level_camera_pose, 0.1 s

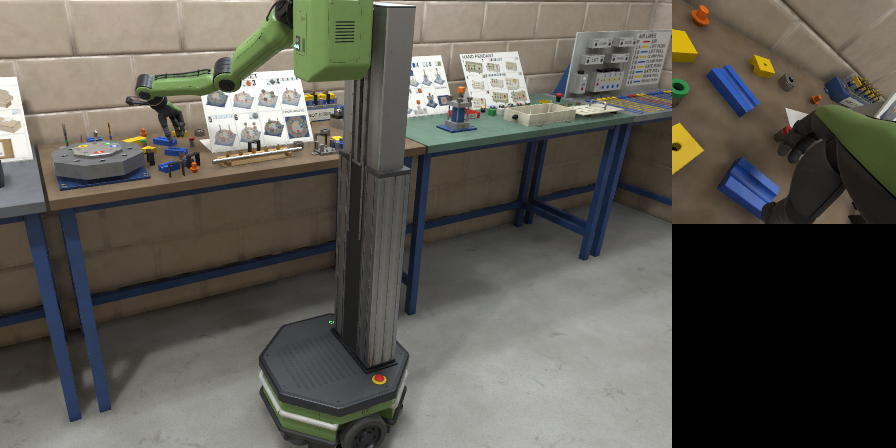R -576 541 1959, 22 97 -4, 21 -1 98, 55, tips 15 12 124, 24 82 125, 7 82 126, -10 40 66. Base. Camera 1472, 1 41 91, 100 -3 0
R356635740522597496521499598055t500500500i500500500m500500500r500500500 B500500500

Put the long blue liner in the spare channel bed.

R356636740522597496522499598056t500499500i500500499
